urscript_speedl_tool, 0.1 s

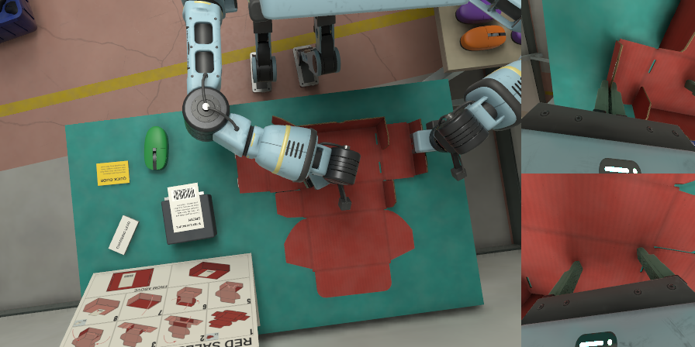R 185 1054 68, 1 100 -1, -88 0 -48, 99. L 422 998 136, 1 100 -1, -99 1 -10, 2. Base. Camera 1869, 1 100 7, 100 -1 0

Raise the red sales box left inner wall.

speedl(in_tool([0.000, 0.000, 0.000, 0.00, 0.00, 0.00]), a=5) # right
rq_move(23) # right
speedl(in_tool([0.005, 0.068, -0.120, 0.38, -0.01, -0.01]), a=5) # left
rq_move(255) # left
set_base([0.000, 0.000, 0.00])
